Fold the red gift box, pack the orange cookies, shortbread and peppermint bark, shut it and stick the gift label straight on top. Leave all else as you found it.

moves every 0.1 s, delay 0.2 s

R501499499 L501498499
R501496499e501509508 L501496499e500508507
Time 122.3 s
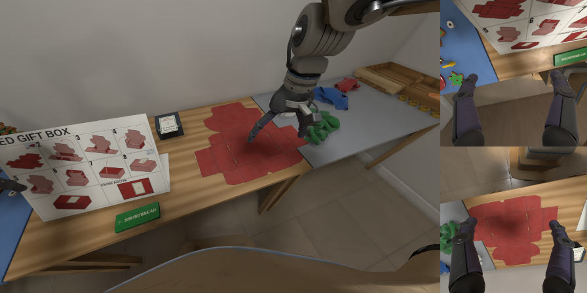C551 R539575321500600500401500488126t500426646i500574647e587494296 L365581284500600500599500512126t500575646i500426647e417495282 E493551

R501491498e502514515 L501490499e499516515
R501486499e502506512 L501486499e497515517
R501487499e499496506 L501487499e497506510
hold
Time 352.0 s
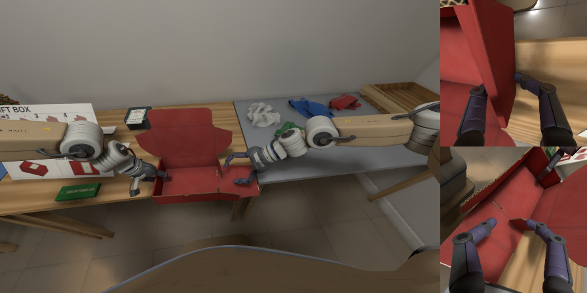C551 R510622319428569496445447565048t500463646i500528647e607548302 L439637318522596518403523494006t500508645i500485646e386537282 E493551

R493489501529475476500t500505498i500490497e448460517
R492489502529476477500t500505500i500498500
R491491502530476476500t500507498i500490497
R488493503529477477500t500502501i500503501
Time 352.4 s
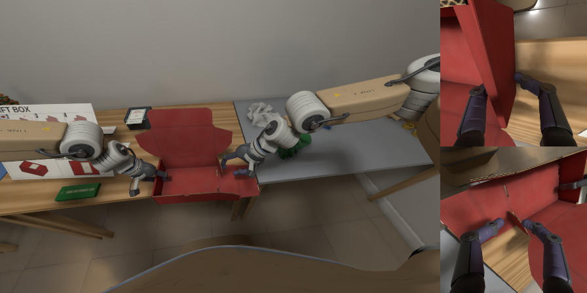C551 R509617319454588508414453519030t500475646i500522646e591531310 L439637318522596518403523494006t500508645i500485646e386537282 E493551

R484504504522482482500i500503501
R481514507515487488500
R485520508508494494500
R492521508503498498500
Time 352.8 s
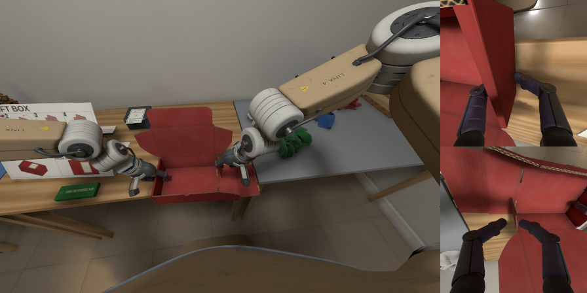C551 R505615322475592531404481478023t500479646i500518646e566521312 L439637318522596518403523494006t500508645i500485646e386536282 E493551

R496520507
R497518507t500505500i500495500
R498512504
Rt500505500
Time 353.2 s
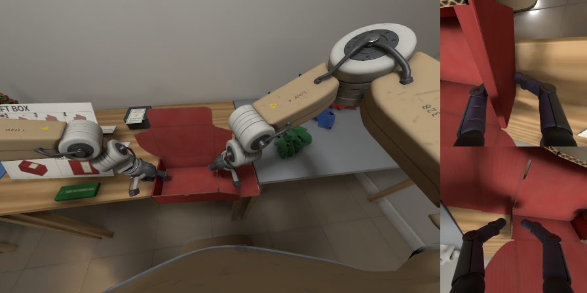C551 R500624326478591536405488471026t500478646i500521646e557527312 L439637318522596518403523494006t500508645i500485646e386536282 E493551

Rt500505500i500495500
Rt500505500i500495500
Rt500505500i500495500
Rt500505500i500495500
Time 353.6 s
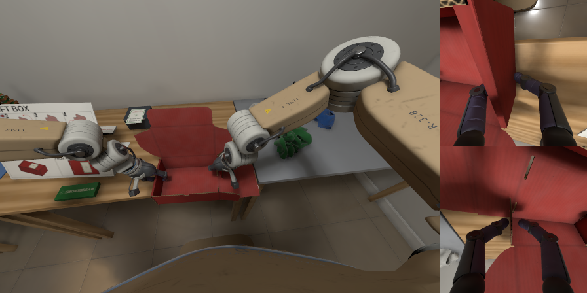C551 R499627327478591536405488471015t500484646i500516646e557530312 L439637318522596518403523494006t500508645i500485646e386536282 E493551

Rt500506500i500495500
Rt500506500i500495500
Rt500505500i500495500
Rt500504498i500494498
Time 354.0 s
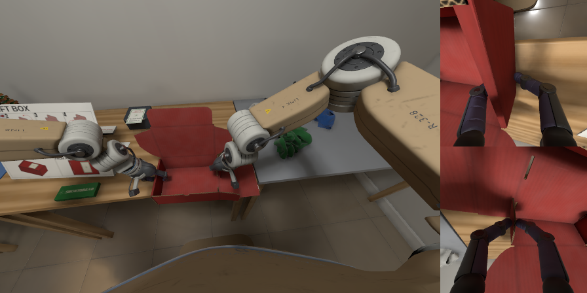C551 R499627327478591536405488471003t500490646i500510647e557530312 L439637318522596518403523494006t500508645i500485646e386536282 E493551

Rt500511494i500482491
Rt500519489i500472483
Rt500521488i500470481
Ri500470481
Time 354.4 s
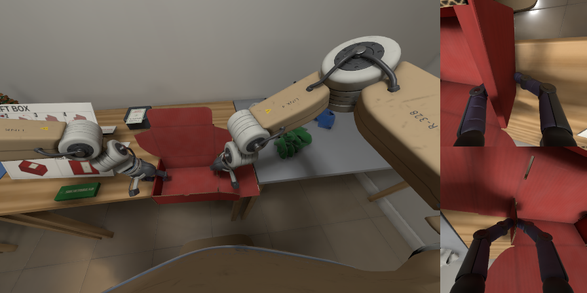C551 R499627327478591536405488471000t500493646i500508647e557530312 L439637318522596518403523494006t500508645i500485646e386536282 E493551

hold
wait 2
R500498501500499500500e498497500 L500498500500499500500
R499498504500498500500 L500498500500498500500
R498498506500497500500 L500498500500497500500
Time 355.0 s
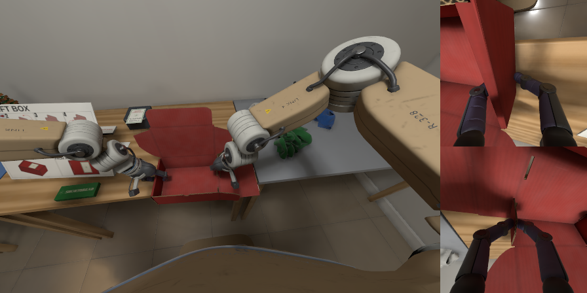C551 R499627327478591536405488471000t500494646i500507646e557530312 L439637318522596518403523494006t500508645i500485646e386536282 E493551

R499500506500497500500 L500499500500497500500
R499499506 L499498501
R499499505501498501500 L499498501501498500500
R499499502502498501500
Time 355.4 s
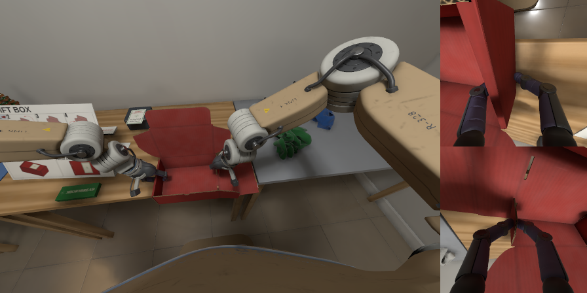C551 R499628329477591535406489468000t500494646i500507646e557531312 L438638319521596519403523490006t500508645i500485646e386537282 E493551

R501500498504499501500
R501502496505500501500
R502502495505500501500
R501502496504500500500
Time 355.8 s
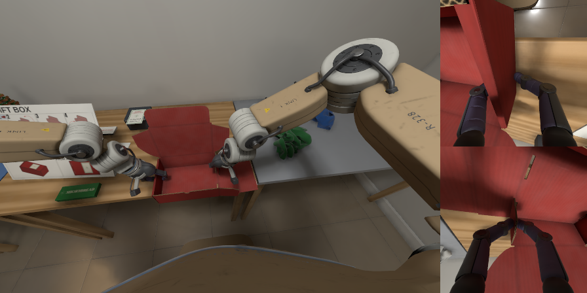C551 R498629331475590537407489465000t500494646i500507646e557531312 L438638319521596520403524489006t500508645i500485646e386537282 E493551

R501501498
R501500499
hold
hold
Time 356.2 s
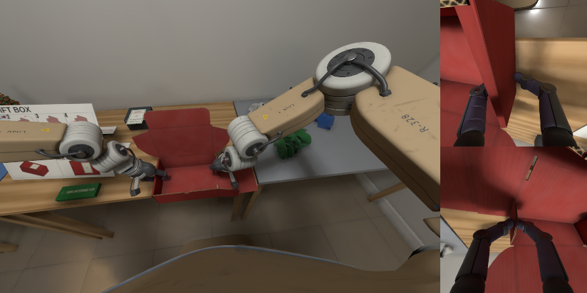C551 R498629330475587542407490465000t500494645i500507646e556532312 L438638319521596520403524489006t500508645i500485646e386538282 E493551

hold
hold
L502498500
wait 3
R501501498502500500500
R502502497504500501500
R502502497504500501500
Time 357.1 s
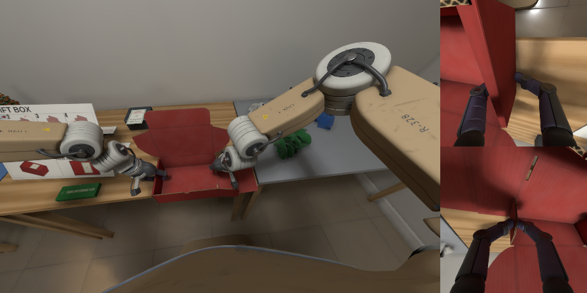C551 R498629330475587542407490465000t500494645i500507646e556532313 L438638320521596520403524489006t500508645i500486646e386537282 E493551

R501501498
hold
hold
hold
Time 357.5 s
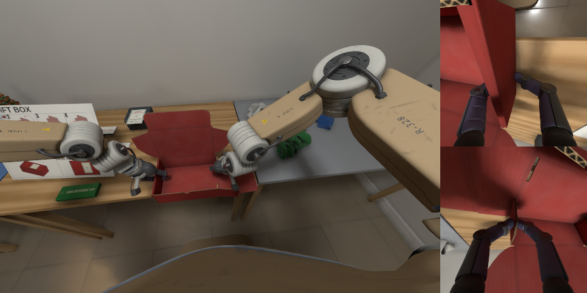C551 R498630330474585546407491465000t500494645i500507646e555533312 L438638320521596520403524489006t500508645i500486646e386537282 E493551

Lt500492496i500510497
L501498499500500501500t500487493i500517493
L502499499499500505500t500485492i500519492
L503499499499500510500
L503499499499500513500
L503499500499500514500
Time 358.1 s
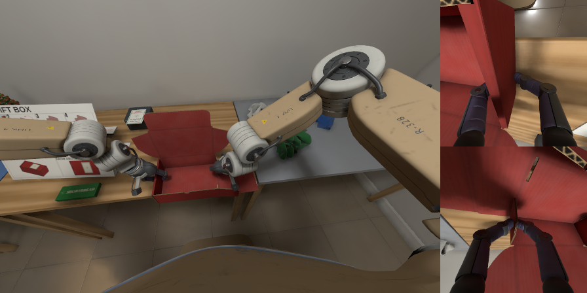C551 R498630330474585546407491465000t500494645i500507646e555533312 L438638320517597519403519489003t500507644i500487646e388537284 E493551

L503500500498500513500
L503500499499500513500
hold
L501500499500500504500
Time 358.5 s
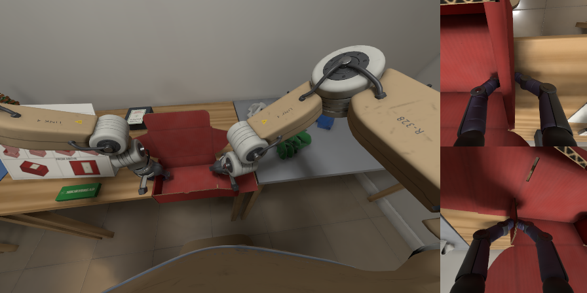C551 R498630330474585546407491465000t500494645i500507646e555533312 L438638320499599517401501489003t500507644i500487645e399535290 E493551

hold
hold
L501496497499502503500t500489495i500512496
L500493495498505506500t500496499i500504499
